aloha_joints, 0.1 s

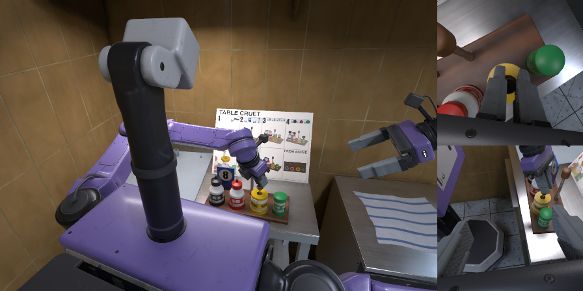R joints 126 86 86 97 112 125 -110, 378 -322 341, -7 84 -53, 98 15 11, 94. L joints 105 18 89 106 54 89 33, 473 -75 138, 40 -24 -88, -52 -85 -1, 14. Torso joints 682. Base. Camera -185 -207 648, 80 35 -48, 38 -92 -3
[1.828, 0.315, 1.546, 1.845, 0.948, 1.548, 0.577, 0.15, 2.204, 1.504, 1.498, 1.701, 1.956, 2.173, -1.917, 1.00, 0.682, 0.000, 0.000, 0.000]

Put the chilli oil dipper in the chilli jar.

[1.792, 0.318, 1.519, 1.863, 0.912, 1.516, 0.612, 0.00, 2.204, 1.505, 1.498, 1.701, 1.956, 2.173, -1.917, 1.00, 0.682, 0.000, 0.000, 0.000]
